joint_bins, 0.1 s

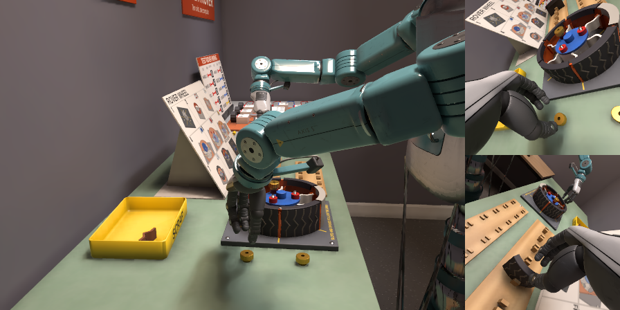R joints 51 46 -34 64 92 -91 -87, 493 -358 93, 0 0 -100, 1 100 0, 24, tips 15 27 125, 24 66 125, 7 66 125. L joints 72 54 -91 93 91 -36 -28, 492 216 50, 0 0 -100, -51 86 0, 33, tips 15 -23 124, 24 -71 126, 6 -71 125. Torso joints 341. Base. Camera 421 888 387, 13 -95 -27, -99 -13 -2

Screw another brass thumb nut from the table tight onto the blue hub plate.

128 128 128 128 128 128 128 63 128 128 128 128 128 128 128 128 128 127 128 128 128 127 129 128 88 128 128 128 128 128 128 128 128 128 128 128 128 128
